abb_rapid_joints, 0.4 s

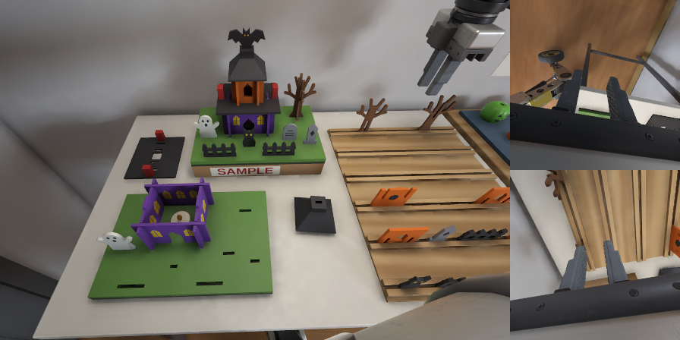R joints 100 74 -90 78 -89 100 -70, 436 -500 178, 0 1 -100, -96 26 1, 24. L joints 117 89 -106 118 95 -99 -76, 331 401 167, 0 0 -100, 97 -26 0, 34. Torso joints 348. Base. Head -17 50. Camera 114 -22 437, 61 -19 -77, -29 -96 0
T_ROB_R: MoveAbsJ [99.9,73.6,-90.4,77.6,-88.8,99.6,-70.5], vmax, fine, tool0;
T_ROB_R: g_MoveTo 24.3;
T_ROB_L: MoveAbsJ [116.7,89.4,-105.9,117.9,95.1,-99.4,-76.0], vmax, fine, tool0;
T_ROB_L: g_MoveTo 34.0;
Set_torso [348.0];
Set_base [0.0,0.0,0.0];
Set_head [-17.0,50.1];

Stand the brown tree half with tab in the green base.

T_ROB_R: MoveAbsJ [97.8,66.7,-90.0,49.0,-92.4,97.5,-92.6], vmax, fine, tool0;
